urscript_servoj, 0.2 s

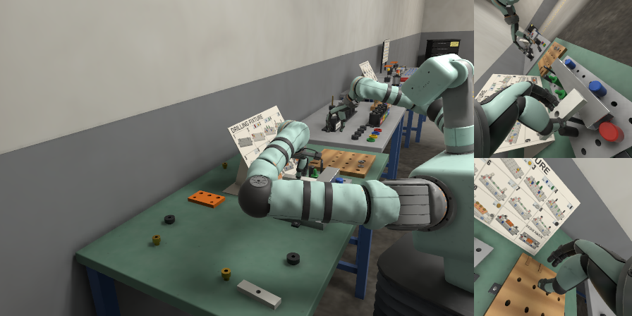R joints 91 77 -55 92 106 -89 59, 618 -299 193, 0 0 -100, 100 8 0, 34, tips 13 16 104, 20 63 106, 6 63 105. L joints 84 67 -51 118 111 -75 27, 484 94 136, 9 0 -100, -42 91 -3, 21, tips 12 -20 104, 20 -54 106, 6 -55 106. Torso joints 174. Base. Camera -171 914 589, 72 -61 -34, -66 -75 -4
servoj([1.5905, 1.3421, -0.9634, 1.5980, 1.8448, -1.5481, 1.0324]) # right
rq_move(147) # right
set_thumb([0.013, 0.016, 0.104]) # right
set_index([0.020, 0.063, 0.106]) # right
set_middle([0.006, 0.063, 0.105]) # right
servoj([1.4696, 1.1647, -0.8828, 2.0657, 1.9321, -1.3140, 0.4665]) # left
rq_move(187) # left
set_thumb([0.012, -0.020, 0.104]) # left
set_index([0.020, -0.054, 0.106]) # left
set_middle([0.006, -0.055, 0.106]) # left
set_torso([0.174])
set_base([0.000, 0.000, 0.0000])

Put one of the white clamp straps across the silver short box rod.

rq_move(148) # right
set_thumb([0.012, 0.016, 0.104]) # right
set_index([0.020, 0.062, 0.106]) # right
set_middle([0.006, 0.062, 0.105]) # right
servoj([1.4552, 1.1612, -0.8698, 2.0503, 1.9672, -1.3095, 0.3975]) # left
rq_move(235) # left
set_thumb([0.017, -0.058, 0.087]) # left
set_index([0.017, -0.035, 0.098]) # left
set_middle([0.004, -0.034, 0.095]) # left
